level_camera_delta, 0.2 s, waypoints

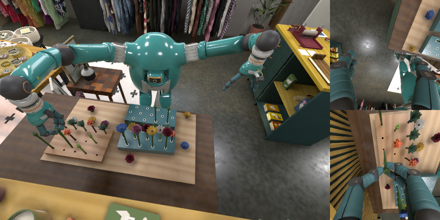R -418 563 318, 0 100 0, 15 0 99, 4, tips 0 -11 145, 12 10 146, -12 11 147. L 388 500 536, 0 100 0, -100 0 -7, 126, tips 0 75 145, 12 -74 147, -12 -74 147. Base. Camera 823, 4 79 61, 100 -5 0

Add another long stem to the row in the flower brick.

R524462528500500500496t500507497i500496498m500492497 L500500500 B500500500
